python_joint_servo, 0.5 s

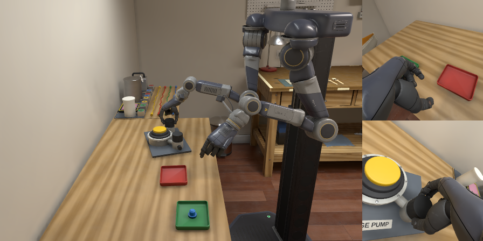R joints -55 25 72 93 -24 -63 -1, 520 -229 77, 0 -1 -100, 95 -32 0, 43, tips 16 17 124, 24 76 125, 6 75 125, -10 40 61, -21 40 55. L joints -38 -20 40 124 0 -64 59, 420 253 145, 33 -33 -88, -70 -71 0, 29, tips 15 -16 125, 15 -77 125, 6 -43 75, -10 -40 66, -21 -39 59. Torso joints 728. Base. Camera 629 1219 692, -11 -92 -39, -99 13 -3
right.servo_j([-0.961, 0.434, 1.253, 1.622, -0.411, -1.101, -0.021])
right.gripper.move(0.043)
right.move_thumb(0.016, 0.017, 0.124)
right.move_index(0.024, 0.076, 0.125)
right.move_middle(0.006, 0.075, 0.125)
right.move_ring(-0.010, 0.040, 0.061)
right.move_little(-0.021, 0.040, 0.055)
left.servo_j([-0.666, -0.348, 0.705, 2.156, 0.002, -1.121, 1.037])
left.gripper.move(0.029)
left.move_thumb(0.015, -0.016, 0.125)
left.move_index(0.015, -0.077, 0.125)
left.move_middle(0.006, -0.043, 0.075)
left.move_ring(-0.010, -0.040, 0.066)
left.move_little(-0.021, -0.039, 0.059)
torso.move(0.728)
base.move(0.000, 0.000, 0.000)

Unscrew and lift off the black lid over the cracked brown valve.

right.servo_j([-0.358, 0.516, 0.943, 1.417, 0.208, -1.547, -1.281])
right.gripper.move(0.029)
right.move_thumb(0.017, 0.038, 0.119)
right.move_index(0.023, 0.063, 0.123)
right.move_middle(0.006, 0.063, 0.122)
right.move_ring(-0.010, 0.041, 0.057)
right.move_little(-0.021, 0.041, 0.052)
left.servo_j([-0.665, -0.351, 0.703, 2.157, 0.002, -1.119, 1.039])
left.move_thumb(0.015, -0.017, 0.125)
left.move_index(0.015, -0.076, 0.125)
left.move_ring(-0.011, -0.040, 0.066)
